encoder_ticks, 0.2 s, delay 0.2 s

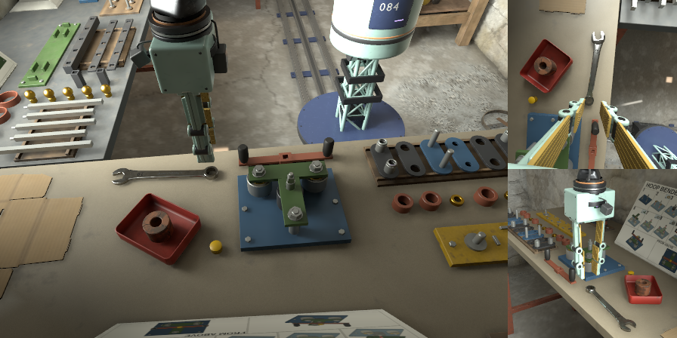R joints 40 53 90 0 36 53, 690 -561 86, 1 -1 -100, -100 5 -1, 40. Torso joints 166. Camera 1179 -469 562, -65 0 -76, 6 100 -5
2506,2648,3076,2044,2461,2649,40,166

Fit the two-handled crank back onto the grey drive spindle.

2446,2588,3194,2045,2410,2680,40,166
